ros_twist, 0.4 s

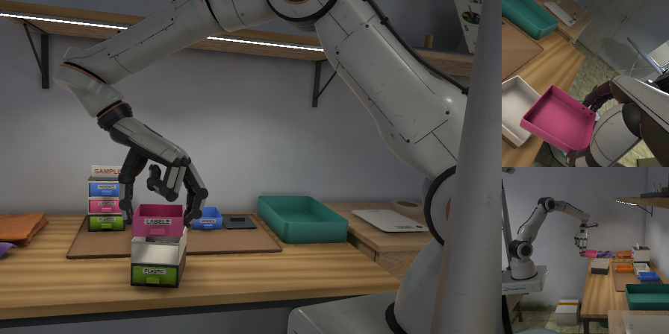R 481 311 186, -7 1 -100, -24 -97 1, 90, tips 21 10 176, 34 121 178, 9 121 178, -14 61 79, -31 59 72. Base. Camera -260 461 421, 90 -41 -17, -40 -91 7

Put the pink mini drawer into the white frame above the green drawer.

twist: {linear: {x: -0.112, y: 0.071, z: -0.092}, angular: {x: 0.01, y: 0.04, z: -0.02}}
gripper: {position: 0.075}
thumb: {thumb_x: 0.000, thumb_y: 0.000, thumb_z: 0.000}
index: {index_x: 0.000, index_y: 0.000, index_z: 0.000}
middle: {middle_x: 0.000, middle_y: 0.000, middle_z: 0.000}
ring: {ring_x: 0.000, ring_y: 0.000, ring_z: 0.000}
little: {little_x: 0.000, little_y: 0.000, little_z: 0.000}
cmd_vel: {linear: {x: 0.000, y: 0.000}, angular: {z: 0.000}}
